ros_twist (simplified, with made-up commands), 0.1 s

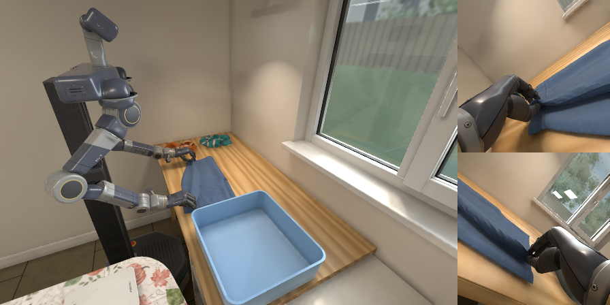R 288 -252 836, 60 0 -80, 80 0 61, 1, tips 16 38 124, 21 55 126, 4 53 125, -13 56 123, -30 57 110. L 418 174 835, 61 0 -80, -80 0 -61, 3, tips 15 -38 123, 23 -56 126, 4 -57 125, -13 -56 122, -29 -57 110. Base. Camera 121 -1059 1542, 37 81 -46, 91 -42 0

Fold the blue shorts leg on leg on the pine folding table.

right_twist: {linear: {x: -0.005, y: 0.002, z: 0.008}, angular: {x: 0.05, y: 0.10, z: -0.01}}
right_gripper: {position: 0.042}
right_thumb: {thumb_x: -0.001, thumb_y: -0.019, thumb_z: -0.014}
right_index: {index_x: 0.003, index_y: 0.021, index_z: -0.011}
right_middle: {middle_x: 0.008, middle_y: -0.003, middle_z: -0.029}
right_ring: {ring_x: 0.014, ring_y: -0.012, ring_z: -0.004}
right_little: {little_x: 0.000, little_y: 0.000, little_z: 0.000}
left_twist: {linear: {x: -0.008, y: -0.002, z: 0.009}, angular: {x: 0.00, y: 0.00, z: 0.00}}
left_gripper: {position: 0.040}
left_thumb: {thumb_x: -0.002, thumb_y: 0.035, thumb_z: -0.001}
left_index: {index_x: 0.000, index_y: -0.025, index_z: 0.001}
left_middle: {middle_x: 0.006, middle_y: 0.005, middle_z: -0.015}
left_ring: {ring_x: 0.004, ring_y: 0.010, ring_z: -0.014}
left_little: {little_x: 0.010, little_y: 0.042, little_z: -0.002}
cmd_vel: {linear: {x: 0.000, y: 0.000}, angular: {z: 0.00}}
